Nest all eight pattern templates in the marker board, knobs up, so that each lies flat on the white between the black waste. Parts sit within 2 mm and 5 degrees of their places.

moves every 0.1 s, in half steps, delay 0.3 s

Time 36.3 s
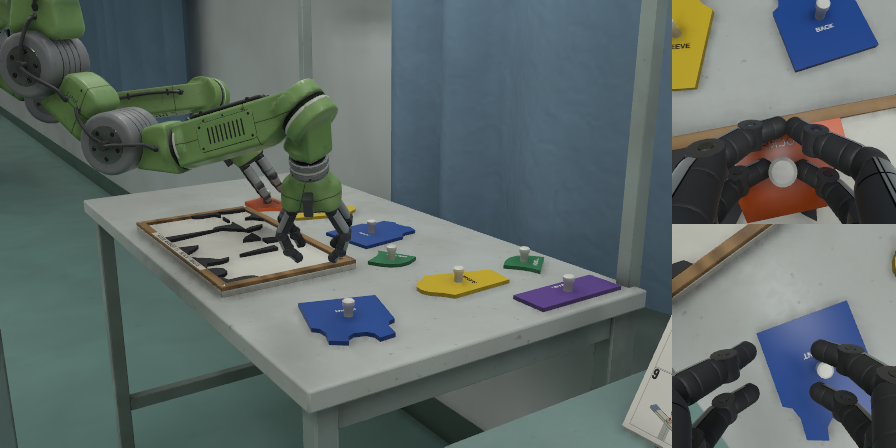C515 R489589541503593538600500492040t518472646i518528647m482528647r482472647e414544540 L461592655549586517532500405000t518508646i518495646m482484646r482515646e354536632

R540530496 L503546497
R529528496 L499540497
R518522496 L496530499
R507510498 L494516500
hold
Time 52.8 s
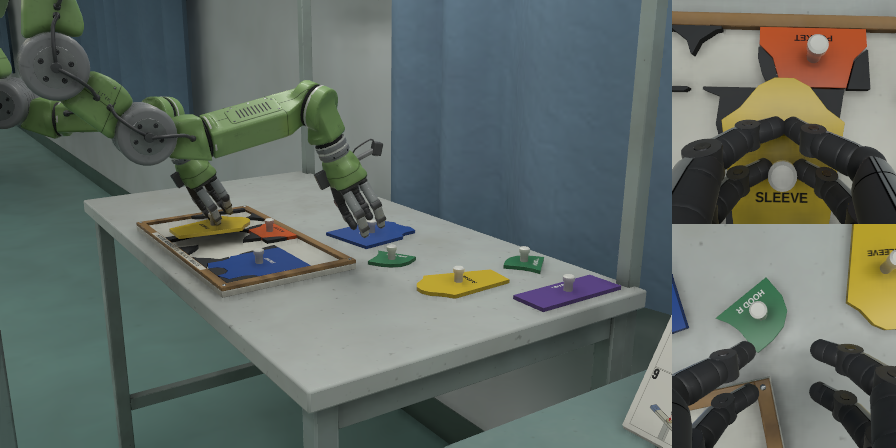C515 R514595597538591515536500407040t518472647i518528647m482528647r482472646e418544557 L433603648539589524552501414000t518506646i518493646m482484646r482514647e332538631

R602506450502486494500
R596506452502486494500
R585506459502488494500
R570506466502490494500
R552506474501492496500
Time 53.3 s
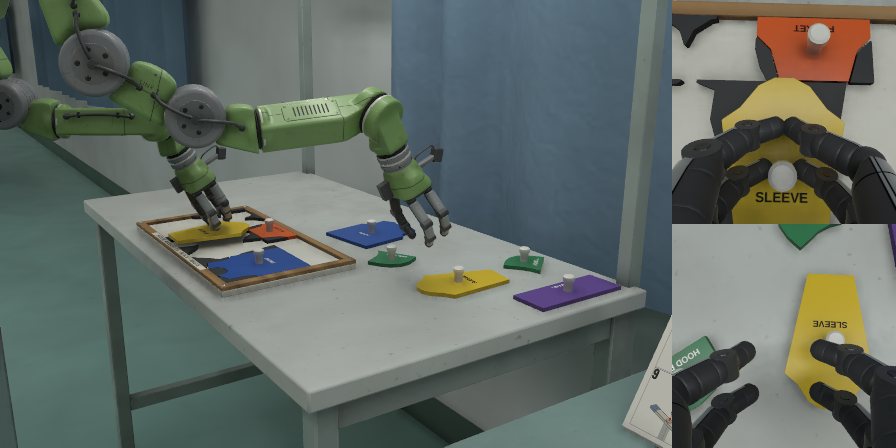C515 R542596585539590521547500412040t518472647i518528647m482528647r482472646e440537556 L432605647539589524552500414000t518506646i518493646m482484646r482514647e331539631

R526504486
R506500496499498497500
hold
hold
hold
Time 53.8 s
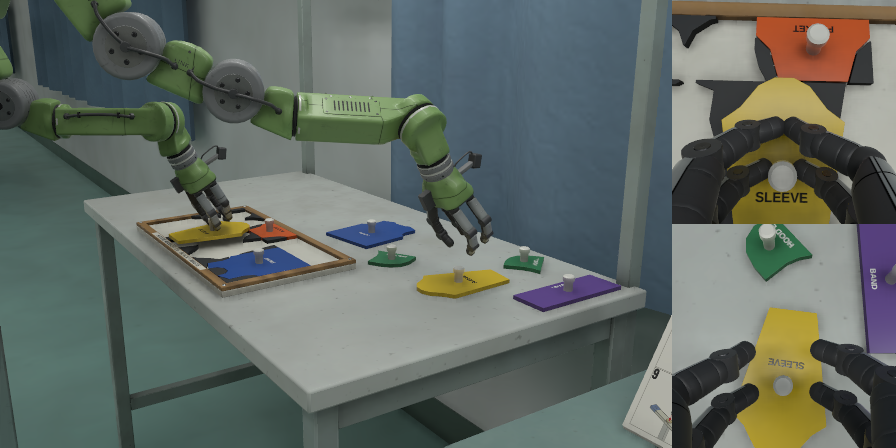C515 R557598578539589525553501415040t518472647i518528647m482528647r482472646e457526553 L433605647539589524552501414000t518506646i518493646m482484646r482514647e331539631

hold
R497498501
R497498503
hold
hold
hold
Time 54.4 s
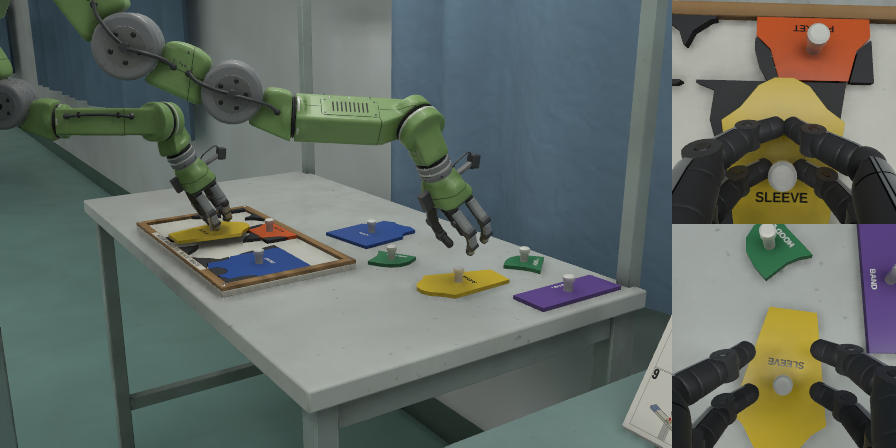C515 R556598578540588525554500416040t518472647i518528647m482528647r482472646e456527553 L433605647539589524552500414000t518506646i518493646m482484646r482514647e331539631

R497520501t500505500i500494500m500495500r500505500 L498504499
R497542501 L500508500
R497556501t500505500m500495500 L502510501
R499552502t500505500i500494500m500495500r500505500 L500510500
R497540501t500505500i500494500m500495500r500505500e526472503 L497510501
